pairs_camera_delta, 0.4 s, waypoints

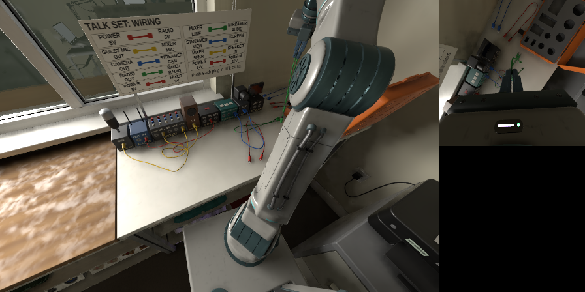R 289 -342 540, 14 33 93, 87 42 -27, 3. Base. Camera 548, 0 -66 -75

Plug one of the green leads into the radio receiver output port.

position x=+0 y=+0 z=+0 grip=-3 | base forward=+0 left=+0 turn_left=+0.0
